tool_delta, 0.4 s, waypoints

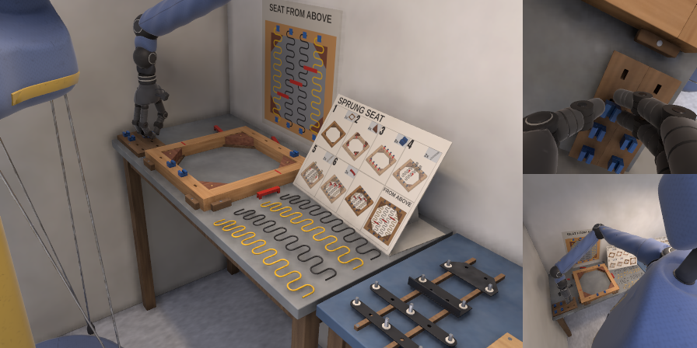R -384 640 1617, 0 100 1, -57 0 -82, 12, tips 0 -18 176, 15 14 176, -15 19 178. Base. Camera 696, 0 45 89, 100 0 0

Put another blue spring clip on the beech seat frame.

R550482447500500500489t500504498i500500500m500493498 B500500500
